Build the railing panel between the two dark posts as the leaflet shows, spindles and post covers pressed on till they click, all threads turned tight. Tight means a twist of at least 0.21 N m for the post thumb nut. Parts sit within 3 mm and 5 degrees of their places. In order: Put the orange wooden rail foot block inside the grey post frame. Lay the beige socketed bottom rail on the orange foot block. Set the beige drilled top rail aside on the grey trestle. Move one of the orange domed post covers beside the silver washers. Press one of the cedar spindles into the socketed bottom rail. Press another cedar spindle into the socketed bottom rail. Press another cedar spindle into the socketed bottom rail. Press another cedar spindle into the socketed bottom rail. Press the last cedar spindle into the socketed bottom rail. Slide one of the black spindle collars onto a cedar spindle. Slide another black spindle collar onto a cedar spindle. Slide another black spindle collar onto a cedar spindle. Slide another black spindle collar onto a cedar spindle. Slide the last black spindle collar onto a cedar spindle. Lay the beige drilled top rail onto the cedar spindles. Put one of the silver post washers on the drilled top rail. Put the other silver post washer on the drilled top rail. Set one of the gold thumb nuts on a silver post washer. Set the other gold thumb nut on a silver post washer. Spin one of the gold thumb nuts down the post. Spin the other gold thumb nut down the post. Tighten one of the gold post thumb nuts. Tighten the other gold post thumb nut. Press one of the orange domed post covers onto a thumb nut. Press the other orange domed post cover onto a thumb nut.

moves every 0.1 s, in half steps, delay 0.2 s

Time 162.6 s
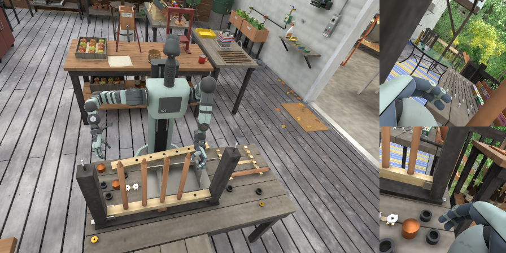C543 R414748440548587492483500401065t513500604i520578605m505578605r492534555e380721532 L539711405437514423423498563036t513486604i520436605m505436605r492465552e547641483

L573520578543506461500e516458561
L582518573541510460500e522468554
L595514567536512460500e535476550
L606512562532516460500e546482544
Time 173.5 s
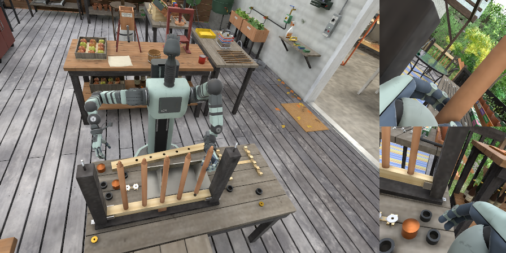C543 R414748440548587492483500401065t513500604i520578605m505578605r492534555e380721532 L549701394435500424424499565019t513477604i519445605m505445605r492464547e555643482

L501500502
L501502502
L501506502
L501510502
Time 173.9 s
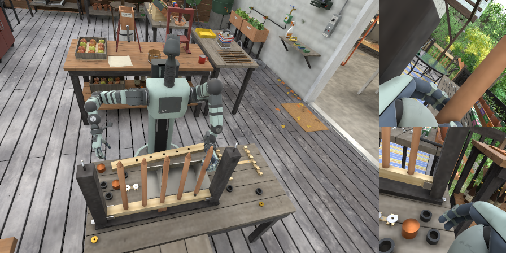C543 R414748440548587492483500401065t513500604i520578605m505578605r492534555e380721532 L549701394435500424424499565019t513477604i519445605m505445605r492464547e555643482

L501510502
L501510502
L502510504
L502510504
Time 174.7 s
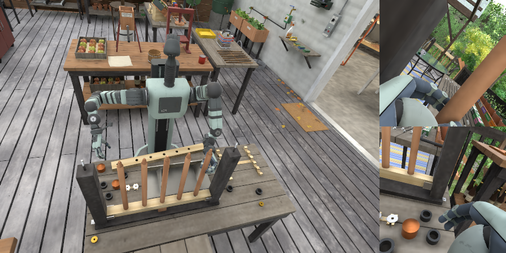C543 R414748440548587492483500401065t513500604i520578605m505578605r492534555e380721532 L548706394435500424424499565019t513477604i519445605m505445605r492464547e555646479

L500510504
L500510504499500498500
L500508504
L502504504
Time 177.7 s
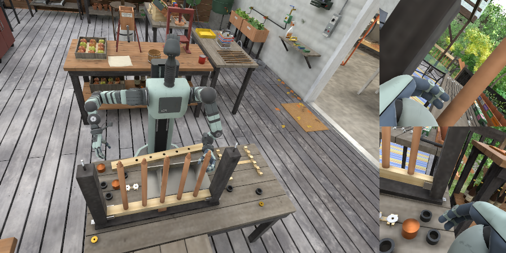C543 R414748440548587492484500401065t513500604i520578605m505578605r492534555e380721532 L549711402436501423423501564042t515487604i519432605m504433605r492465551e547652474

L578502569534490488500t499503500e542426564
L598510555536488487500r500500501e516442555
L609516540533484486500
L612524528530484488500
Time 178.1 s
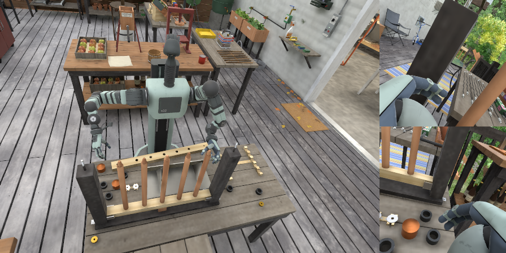C543 R414748440548587492483500401065t513500604i520578605m505578605r492534555e380721532 L559712419441521422419495559061t513497604i520423605m505424605r492466555e551643482

L613530518528484489500
L613540514528484489500
L608546507526484490500
L606554502526484490500e515538466
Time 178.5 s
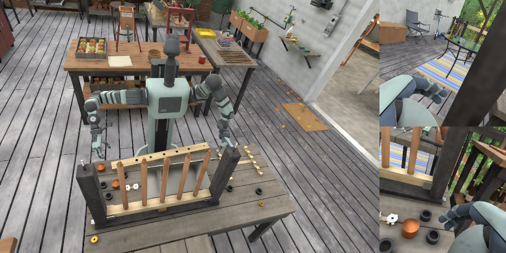C543 R414748440548587492483500401065t513500604i520578605m505578605r492534555e379721531 L582717425453543423413490548062t513498605i520423605m505423605r492466555e554639486

L603560497524484490500
L599562494524484490500
L598564492522484491500
L598566492522486489500
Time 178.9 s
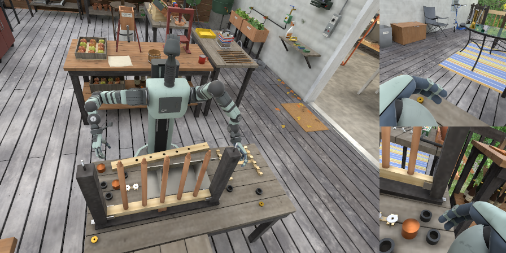C543 R414748440548587492483500401065t513500604i520578605m505578605r492534555e379721532 L602727426464559428408489537062t513498605i520423605m505423605r492466555e559646480

L597568493520488490500
L597568493520488490500
L597568493518488491500e545576478
L595572494518488491500
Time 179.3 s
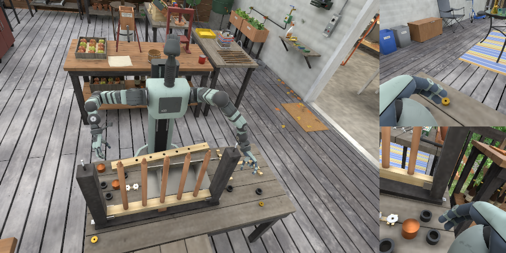C543 R414748440548587492483500401065t513500604i520578605m505578605r492534555e379721532 L626743424476573436404490525062t513498605i520423605m505423605r492466555e568657474

L591576496517490489500
L583580497515490490500
L572584498515490490500
L557586499514490491500
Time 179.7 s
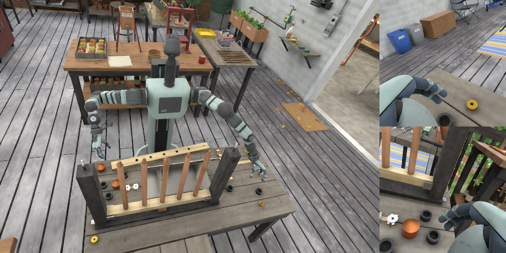C543 R414748440548587492483500401065t513500604i520578605m505578605r492534555e380721532 L643757422485582444402493517062t513498605i520423605m505423605r492466555e578674471

L539582499510492493500
L524570499505496496500
L512548501501498497500
L504526503
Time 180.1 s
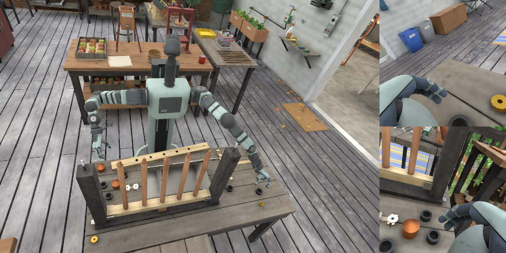C543 R414748440548587492483500401065t513500604i520578605m505578605r492534555e380721532 L659777422494588453400498509062t513498605i520423605m505423605r492466555e586693472

L498510501
hold
hold
hold
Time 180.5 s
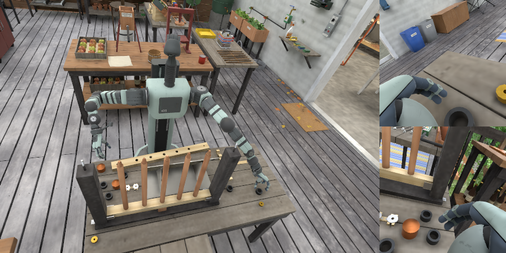C543 R414748440548587492483500401065t513500604i520578605m505578605r492534555e380721532 L660785422495589454400499508062t513498605i520423605m505423605r492466555e588700474

hold
hold
L500498500
L499498498
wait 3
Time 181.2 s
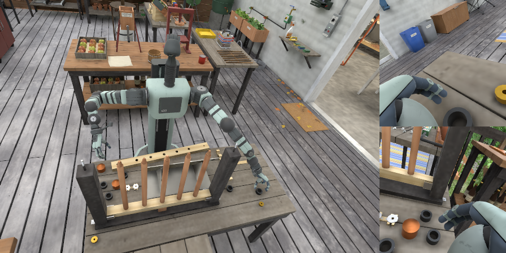C543 R414748440548587492483500401065t513500604i520578605m505578605r492534555e380721532 L660785422496588454400499508062t513498605i520423605m505423605r492466555e588700474

L499504503t500497500i500503500m500503500
L498512501t500494500i500507500m500507500
L497522499t500491500i500510500m500510500
L499528498t500489500i500511500m500511500
L500524500t500489500i500510500m500510500
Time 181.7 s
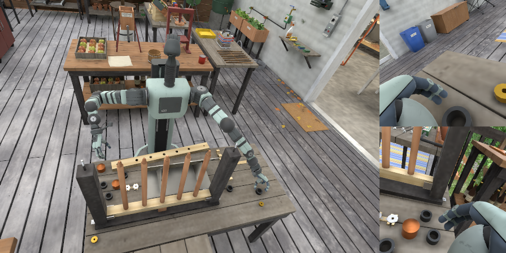C543 R414748440548587492483500401065t513500604i520578605m505578605r492534555e380721532 L660786421496588454400499508057t513496605i520426605m505426605r492466555e588701474

L500516500i500505500m500505500
Lt500502500i500501500
L498504501t500497499i500503499
Lt500491498i499506499m500504499r500500497
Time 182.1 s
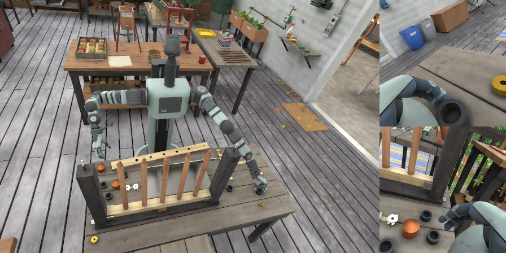C543 R414748440548587492483500401065t513500604i520578605m505578605r492534555e380721532 L660790421496588454400499508037t513486605i520436605m505437605r492466555e589706475

Lt501485498i499507499m500505499
hold
Lt501486498i499509499m500507499r500500498
Lr500500498
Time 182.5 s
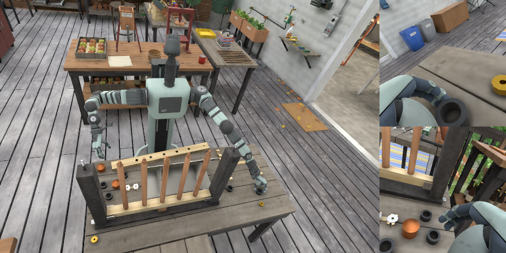C543 R414748440548587492483500401065t513500604i520578605m505578605r492534555e380721532 L660791421496588454400500508036t513486604i520437605m505438605r492466554e589707476

Lm500508498r500500498
Lm500507498r500500498
hold
L499502503t501486497r500499498e513492509
Le522488514
Le524486517
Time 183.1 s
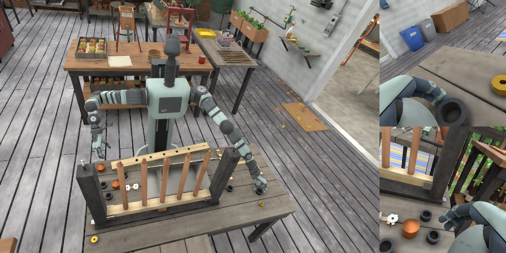C543 R414748440548587492483500401065t513500604i520578605m505578605r492534555e380721532 L660791421496588453400500508034t513485605i520437606m505438605r492466550e589707476

L502500504r500499498e527490518
Le525492519
Le525496519
Le522498518
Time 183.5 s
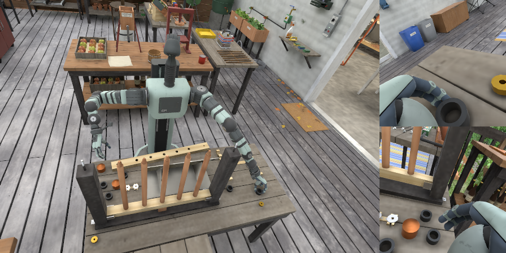C543 R414748440548587492483500401065t513500604i520578605m505578605r492534555e380721532 L660791421495588453400499509034t513486604i520438606m505439605r492465548e594704479

Le524500522
L502502504502500499500e520502523
Le518508518
Le516508519
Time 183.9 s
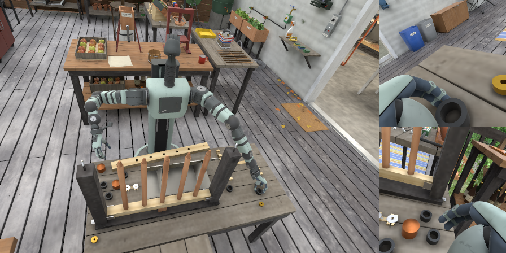C543 R414748440548587492483500401065t513500604i520578605m505578605r492534555e380721532 L660791421495588454400499509034t513486604i520438606m505439605r492464547e599702483

Le518508523
L500502504500498500500e518510523
Le515512522
Le515516522
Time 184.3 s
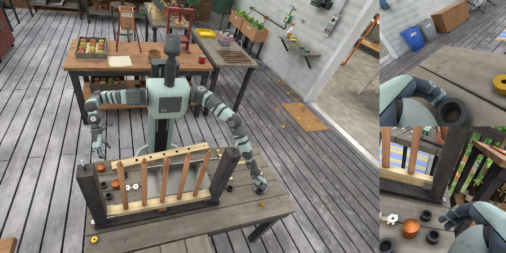C543 R414748440548587492483500401065t513500604i520578605m505578605r492534555e380721532 L660791421495589454400499509034t513486604i520438606m505439605r492464547e603703487

Le512516521
Le510516515
L501500502e508516516
L501492502
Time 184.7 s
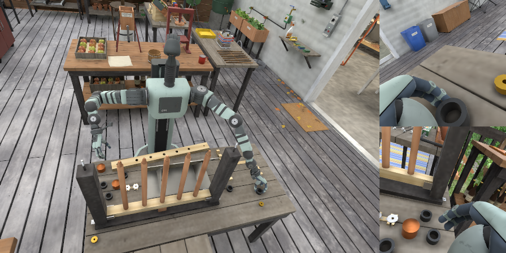C543 R414748440548587492483500401065t513500604i520578605m505578605r492534555e380721532 L660791421496589454400500508034t513486604i520438606m505439605r492464547e606705492

L500478504
L499452503498502501500
L499428503499504503500
L498406505500510504500
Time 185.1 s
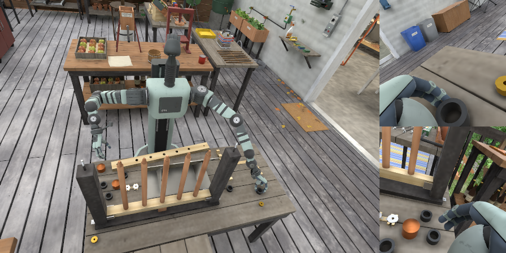C543 R414748440548587492483500401065t513500604i520578605m505578605r492534555e380721532 L660789421496589454400499509034t513486604i520438606m505439605r492464547e608705495

L496394506500514504500
L497384508500518504500
L494380510499522507500
L489378514498528510500
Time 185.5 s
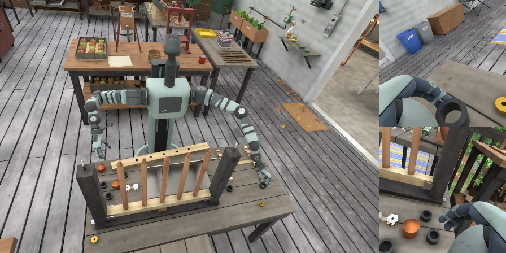C543 R414748440548587492483500401065t513500604i520578605m505578605r492534555e380721532 L660774421492588454401498513034t513486604i520438606m505439605r492464547e614692502

L481380516496534511500
L471384518495538509500
L459390520494540510500
L443398516494538510500
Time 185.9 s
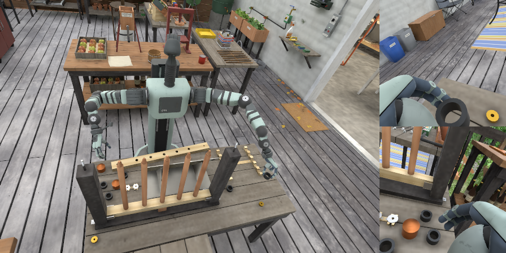C543 R414748440548587492483500401065t513500604i520578605m505578605r492534555e380721532 L657746424477587456406492534034t513486604i520438606m505439605r492464547e617680515

L428406513493538508500
L416414505492534506500
L410420502494530505500
L403422498495524504500e496484515
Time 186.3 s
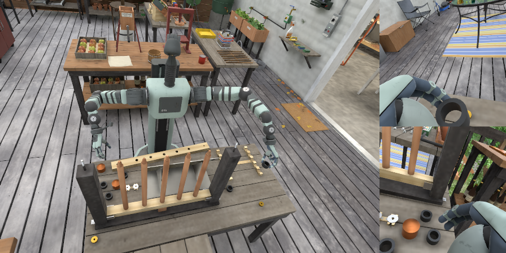C543 R414748440548587492483500401065t513500604i520578605m505578605r492534555e380721532 L645724427460583461420489559034t513486604i520438606m505439605r492464547e618674526

L401426497496522502500
L402426495496520502500
L401426493498520501500
L398426492498518501500e488470488
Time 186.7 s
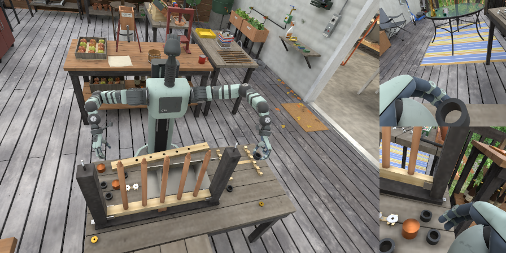C543 R414748440548587492483500401065t513500604i520578605m505578605r492534555e380721532 L628710428452580465431490572034t513486604i520438606m505439605r492464547e617670530

L401428493497516499500
L403426494497516499500
L403422494500516500500
L403420492502514499500
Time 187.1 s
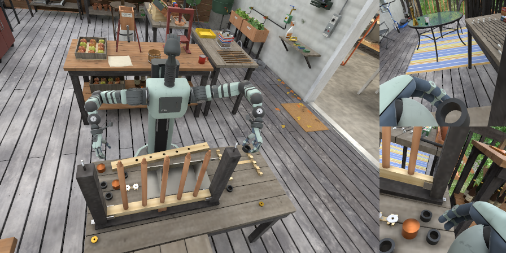C543 R414748440548587492484500401065t513500604i520578605m505578605r492534555e380721532 L607695426447580471442491581034t513486604i520438606m505439605r492464547e615664528

L404418491501514497500
L405422488501512497500
L404422485500510496500
L399432476501506493500
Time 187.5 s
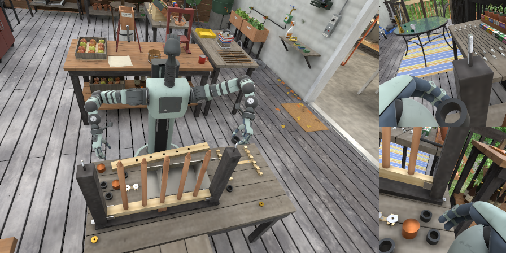C543 R414748440548587492483500401065t513500604i520578605m505578605r492534555e380721532 L584677424445581477451492587034t513486604i520438606m505439605r492464547e608652523

L398444469502504490500
L401460457500500487500
L407476445497496486500
L428494435498494487500
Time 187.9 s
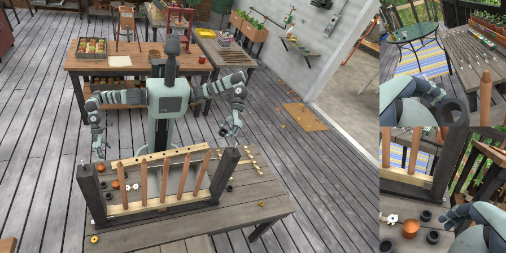C543 R414748440548587492483500401065t513500604i520578605m505578605r492534555e380721532 L563663419448584481456493589034t513486604i520438606m505439605r492464547e594640515

L454508429497496490500
L484516430497496495500
L502520437498498496500
L510516453
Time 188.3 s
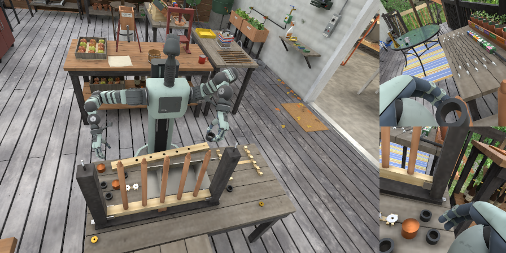C543 R414748440548587492483500401065t513500604i520578605m505578605r492534555e380721532 L547661406457588479453498588034t513486604i520438606m505439605r492464547e576634502

L508510471
L505504488
hold
hold
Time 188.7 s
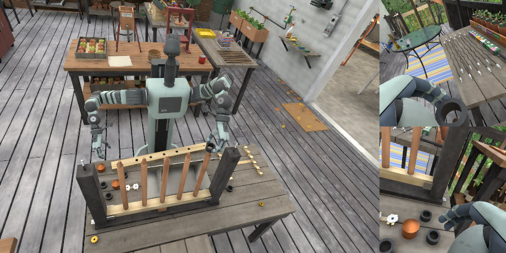C543 R414748440548587492483500401065t513500604i520578605m505578605r492534555e380721532 L548665395459589479452499588034t513486604i520438606m505439605r492464547e570637494

hold
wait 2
L504498505
hold
hold
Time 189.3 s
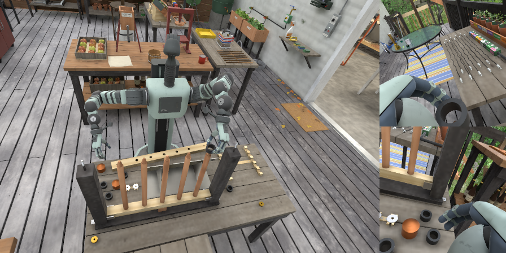C543 R414748440548587492483500401065t513500604i520578605m505578605r492534555e380721532 L548665394459588478452499588034t513486604i520438606m505439605r492464547e570637493

hold
L500506504
L500516504
L500530504
L500542504
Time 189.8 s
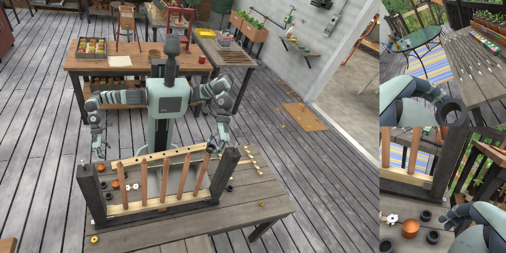C543 R414748440548587492483500401065t513500604i520578605m505578605r492534555e380721532 L548666394459589478452499588034t513486604i520438606m505439605r492464547e571637493

L502550504
L502556504
L502566504
L501582502
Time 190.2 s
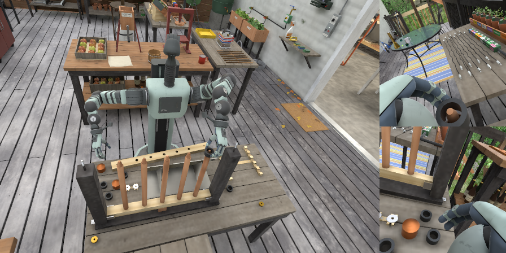C543 R414748440548587492483500401065t513500604i520578605m505578605r492534555e380721532 L548672395459589478452499588034t513486604i520438606m505439605r492464547e575639493

L503598501
L503614501
L501620502e531550476
L502622504e527554473
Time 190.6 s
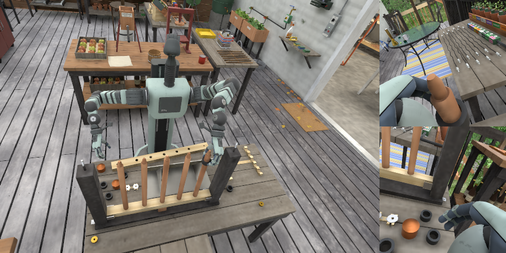C543 R414748440548587492483500401065t513500604i520578605m505578605r492534555e380721532 L548691395459588478452499588034t513486604i520438606m505439605r492464547e582644492

L502620504e522554472
L501620502e516556470
L501618502
L501614502
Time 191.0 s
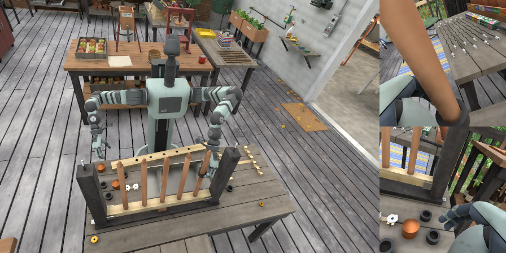C543 R414748440548587492483500401065t513500604i520578605m505578605r492534555e380721532 L548716395459588478452499588034t513486604i520438606m505439605r492464547e588655487

L501598502
L502578504
L502550504
L501526502
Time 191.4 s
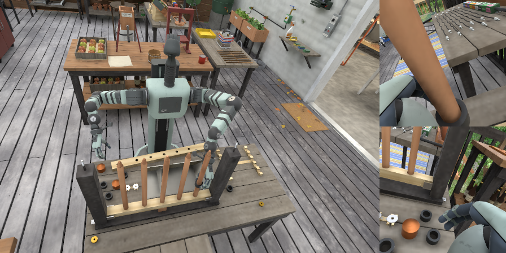C543 R414748440548587492483500401065t513500604i520578605m505578605r492534555e380721532 L548740395458588478452499588034t513486604i520438606m505439605r492464547e589666481

L501510502
hold
Lt500486497i500508498m499505499
hold
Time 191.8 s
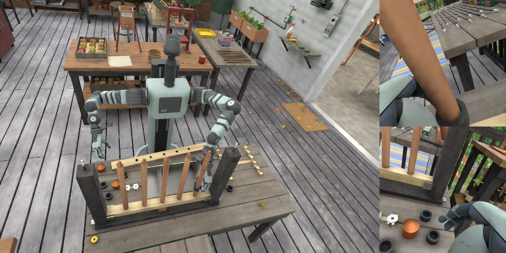C543 R414748440548587492483500401065t513500604i520578605m505578605r492534555e380721532 L548748395458588478452499588034t513486604i520438606m505439605r492464547e589670479

Lt500489498i500506498m500504499
L501496502t501496500i499502500m500502500
Lt501500500i499500500m501500500
L501496502t501501500i499499501m500499500
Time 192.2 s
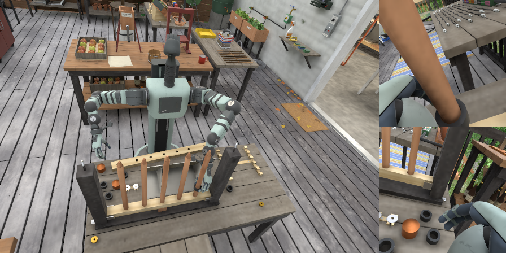C543 R414748440548587492483500401065t513500604i520578605m505578605r492534555e380721532 L548748395458588478452499588034t512486604i521438605m505438605r492464547e589670479

L501494502i500499500
L502482504t500501500i500499500m500499500
L502464504t500503500i500497500m500497500
L501434502t500507500i500493500m500493500r500501502
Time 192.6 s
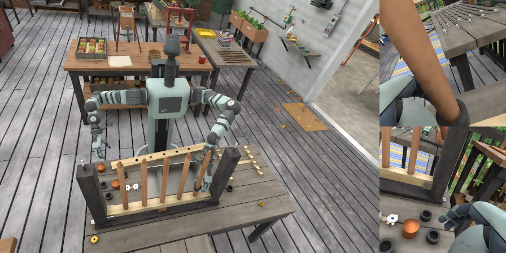C543 R414748440548587492483500401065t513500604i520578605m505578605r492534555e380721532 L548747395458588478452499588038t513487604i520436606m505437605r492464547e589670479

L501406502t500507500i500492500m500491500r500501504
L501384502t500504500r500501504e495448527
L501374502r500501505e492446529
L501370502r500501505e485446528
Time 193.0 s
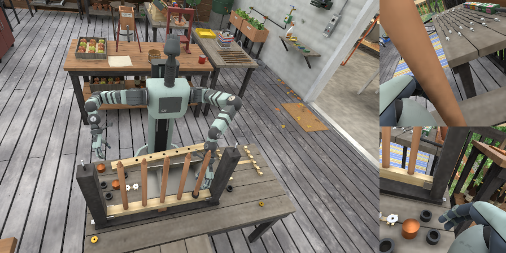C543 R414748440548587492483500401065t513500604i520578605m505578605r492534555e380721532 L548735395459588478452499588049t513493604i520430606m505431605r492465549e589663482

L501372502
L501374502
L501372502r500500501
L502372504
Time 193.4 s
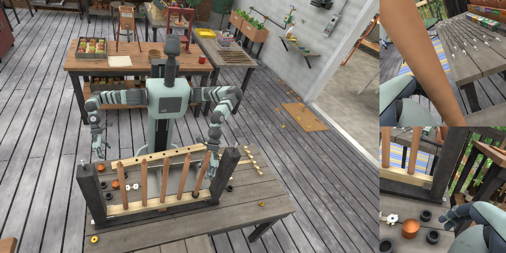C543 R414748440548587492483500401065t513500604i520578605m505578605r492534555e380721532 L548708395459588478452499588054t513494604i520427606m505428605r492466554e586652488

L502372504
L499378512
L496384524
L489410550
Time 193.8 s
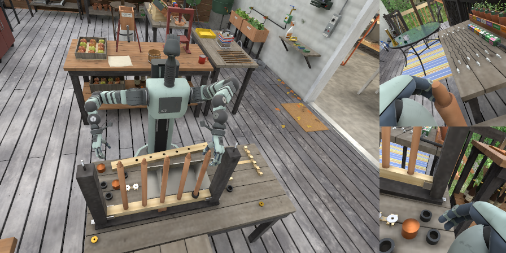C543 R414748440548587492483500401065t513500604i520578605m505578605r492534555e380721532 L548682395459588478452499588054t513494604i520427606m505428605r492466555e579642493

L484442572
L483494579e537488549
L484540572
L491580546
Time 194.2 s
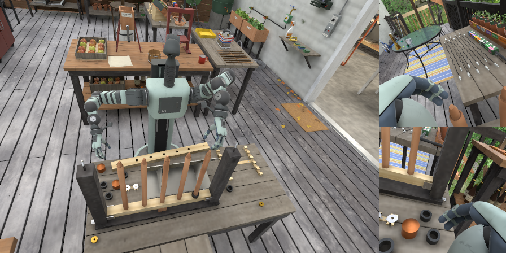C543 R414748440548587492483500401065t513500604i520578605m505578605r492534555e380721532 L546663403459589478452499588054t513494604i520427606m505428605r492466555e574634501

L495596522
L497584508
L500556504
L502526504
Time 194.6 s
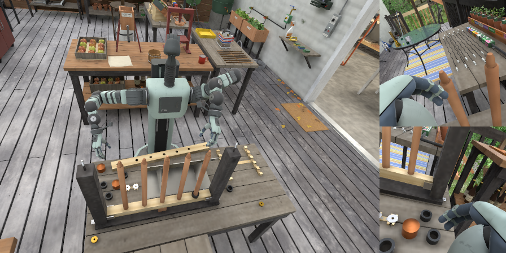C543 R414748440548587492483500401065t513500604i520578605m505578605r492534555e379721531 L543677414459589478452500588054t513494604i520427606m505428605r492466555e585637505

hold
hold
hold
R501498502
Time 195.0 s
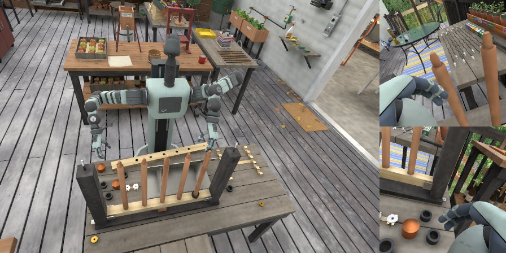C543 R414748440548587492483500401065t513500604i520578605m505578605r492534555e380721532 L543684414459588478452499588054t513494604i520427606m505428605r492466555e587639505

R501490502e499492498 L502492504e501496497
R501478502e500480500 L502478504e501482497
R502466504e500466500 L502464504e501466497
R502454504e499456498 L502454504e499458498
R501444502e496450495 L502444504e496454500
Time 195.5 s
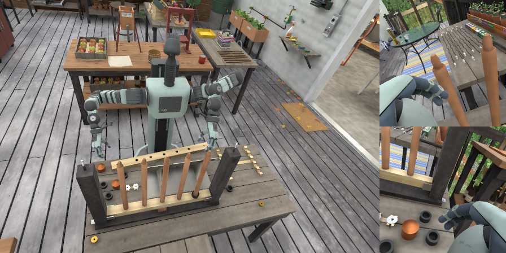C543 R414747440548587492483500401065t513500604i520578605m505578605r492534555e379719531 L543683414459589478452499588054t513494604i520427606m505428605r492466555e587638504

R501446502e496452495 L501446502e496454500
R501454502e499456498 L501454502e497456499
R501458502e500458500 L501460502e499458498
R501458502e500460500 L502458504e499458498
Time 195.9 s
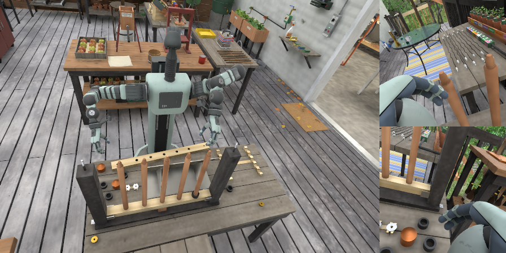C543 R414737440548587492483500401065t513500604i520578605m505578605r492534555e379709531 L543673414459589478452499588054t513494604i520427606m505428605r492466555e587628505

R502458504e500460500 L502458504e499458498
R502454504e499458498 L502456504e499458498
R501458502e499458498 L502458504e501460497
R503456501e499458498 L502456504e499458498
